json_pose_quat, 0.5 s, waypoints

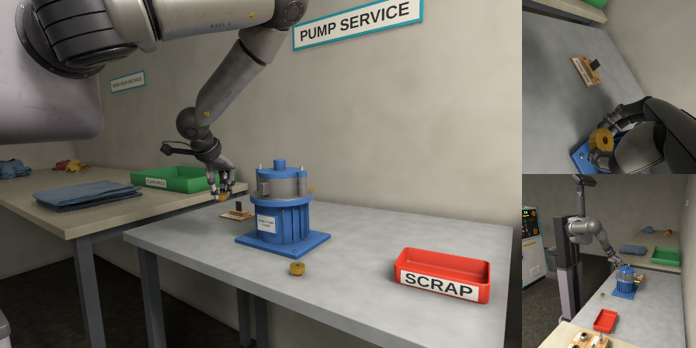R 387 -31 127, 0 -1 -100, 97 23 0, 22, tips 11 23 104, 21 57 105, 5 58 105, -8 37 47. Base. Camera -114 -596 292, 75 64 -15, 64 -76 -5
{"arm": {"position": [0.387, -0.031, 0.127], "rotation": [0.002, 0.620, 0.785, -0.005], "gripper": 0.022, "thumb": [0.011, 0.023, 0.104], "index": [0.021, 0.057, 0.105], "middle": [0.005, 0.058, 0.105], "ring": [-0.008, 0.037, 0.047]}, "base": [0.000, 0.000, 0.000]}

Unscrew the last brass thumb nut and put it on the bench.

{"arm": {"position": [0.357, -0.015, 0.026], "rotation": [0.001, 0.642, 0.766, -0.001], "gripper": 0.007, "thumb": [0.015, 0.046, 0.096], "index": [0.019, 0.046, 0.102], "middle": [0.004, 0.046, 0.101]}}
